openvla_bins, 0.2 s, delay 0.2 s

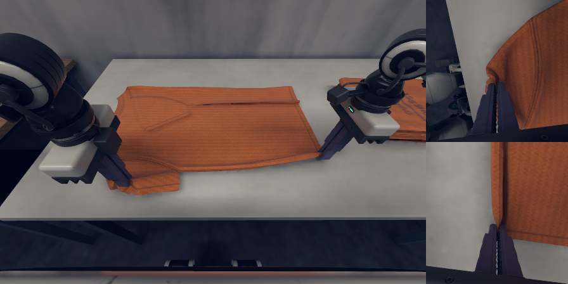R 307 31 460, 0 65 76, 0 -76 65, 3. L -204 85 385, 1 62 79, 0 -79 62, 4. Base. Head 0 52. Camera 409, 0 -62 -78

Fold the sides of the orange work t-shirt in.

128 120 126 124 128 128 0 128 110 124 128 128 128 11 128 128 128 128 128
